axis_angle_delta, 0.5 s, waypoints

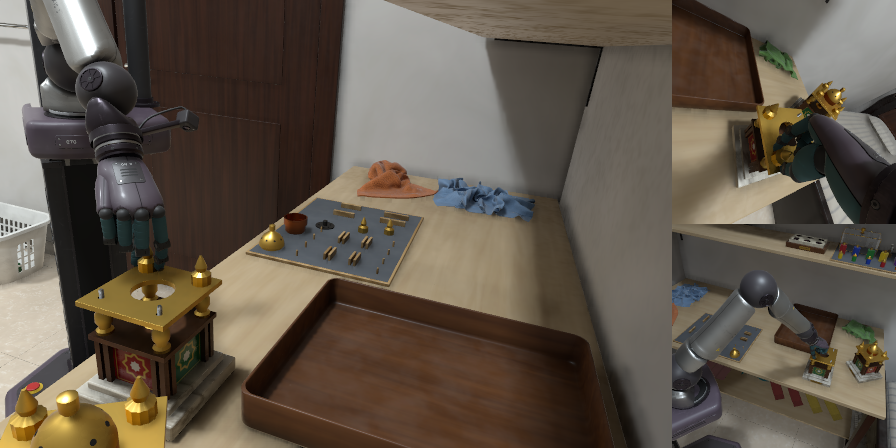R 641 8 169, 0 0 -100, 100 0 0, 1, tips 2 35 124, 26 58 126, 7 45 68, -10 41 61, -22 41 55. Camera 1263 -113 472, -77 52 -37, 53 84 8

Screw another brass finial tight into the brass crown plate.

position: 0.0 0.0 0.0; rotation: -0.49 0.22 -0.84 0.2; gripper: 0.0; thumb: 1.6 0.9 -0.3; index: -0.9 -0.7 -0.4; middle: 0.0 0.0 0.0; ring: 0.0 0.0 0.0; little: 0.1 0.0 -0.1
